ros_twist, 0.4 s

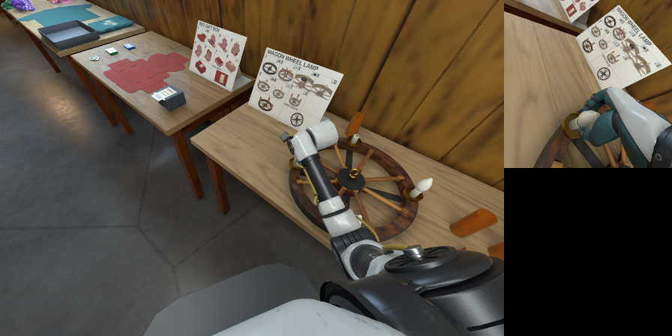R 514 -384 910, 1 1 -100, 94 -34 0, 26, tips 14 26 124, 24 67 125, 6 67 125, -10 41 57, -22 42 52. Base. Camera 67 -30 1503, 58 -21 -78, -34 -94 0

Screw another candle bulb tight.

twist: {linear: {x: 0.000, y: 0.000, z: -0.001}, angular: {x: 0.00, y: -0.01, z: -1.65}}
gripper: {position: 0.011}
thumb: {thumb_x: 0.000, thumb_y: 0.000, thumb_z: 0.000}
index: {index_x: 0.000, index_y: 0.000, index_z: 0.000}
middle: {middle_x: 0.000, middle_y: 0.000, middle_z: 0.000}
ring: {ring_x: -0.001, ring_y: 0.003, ring_z: -0.001}
little: {little_x: -0.001, little_y: 0.001, little_z: -0.003}
cmd_vel: {linear: {x: 0.000, y: 0.000}, angular: {z: 0.000}}
